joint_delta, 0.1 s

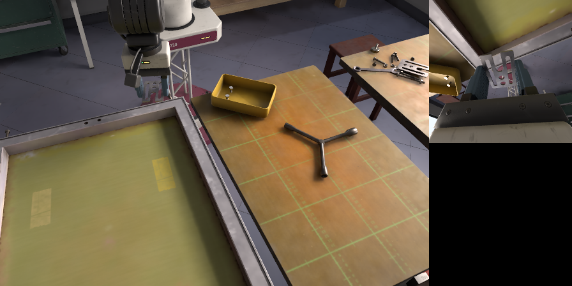R joints 19 23 9 89 1 57 0, 889 -294 97, 4 0 -100, -32 -95 -1, 47. Camera 1507 -394 602, -61 25 -75, 38 92 0

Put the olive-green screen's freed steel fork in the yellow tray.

R462493504504495504596490
